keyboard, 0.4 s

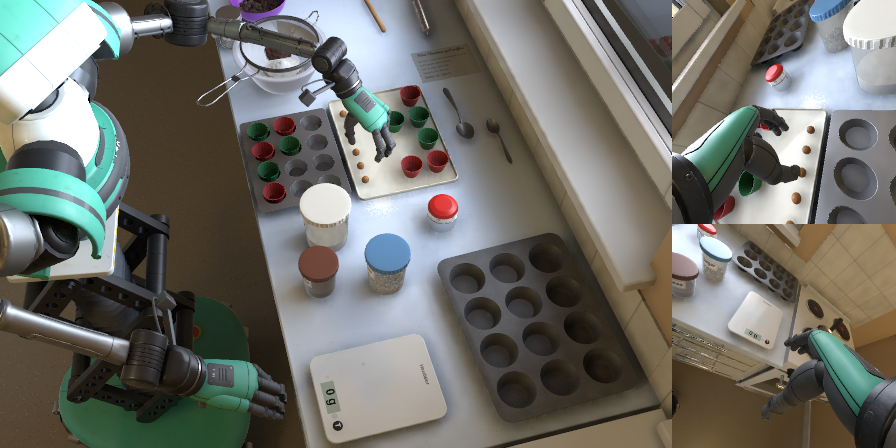R -172 1145 481, 0 100 0, 100 0 10, 96, tips 15 -12 123, 21 106 124, 4 106 125, -13 107 122, -28 104 102. L 38 1278 1107, -1 100 -1, -81 0 59, 58, tips 15 -10 125, 24 -83 125, 6 -83 125, -9 -40 66, -21 -39 60. Base. Camera 1338, -2 82 58, 100 2 0

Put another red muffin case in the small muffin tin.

L> d79 f1 s18 e1
